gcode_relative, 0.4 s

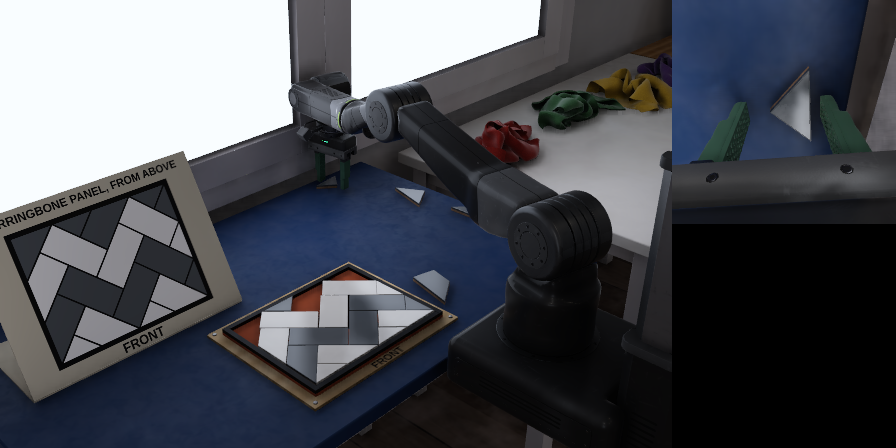R 812 -238 19, 0 0 -100, 99 10 0, 61. Base. Camera -539 1053 903, 63 -61 -47, -70 -72 -1

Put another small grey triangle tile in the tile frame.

G91 G1 X-0.3 Y0.5 Z-0.3 A0.0 B0.0 C0.0 S29.2
